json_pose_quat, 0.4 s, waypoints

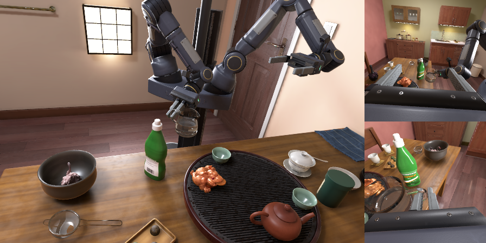R 480 28 156, 80 -30 -52, -36 -93 -1, 11. L 355 383 387, 61 -79 -7, -79 -61 -1, 110. Camera 1202 247 585, -83 -20 -51, -29 95 10
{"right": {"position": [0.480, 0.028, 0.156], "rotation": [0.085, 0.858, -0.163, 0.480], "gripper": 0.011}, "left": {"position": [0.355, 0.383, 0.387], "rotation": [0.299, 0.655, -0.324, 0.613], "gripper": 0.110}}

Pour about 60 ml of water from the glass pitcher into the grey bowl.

{"right": {"position": [0.515, -0.072, 0.157], "rotation": [0.099, 0.853, -0.185, 0.479], "gripper": 0.000}, "left": {"rotation": [0.299, 0.655, -0.325, 0.613]}}
